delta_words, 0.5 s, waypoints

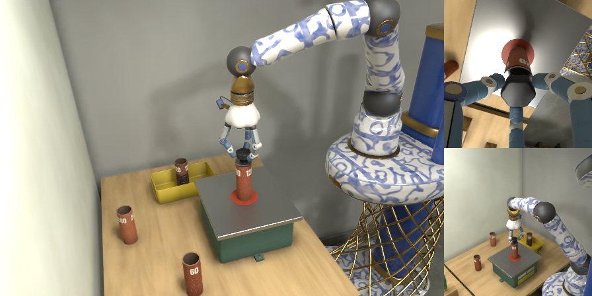R 37 525 877, 0 100 0, 98 0 17, 39, tips 0 -27 147, 23 14 147, -26 12 147. Base. Camera 1551, -2 50 86, 100 4 0

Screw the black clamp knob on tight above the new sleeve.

R right 1 tipaway 0 open 14t500491500i505503500m496505500 B500500500
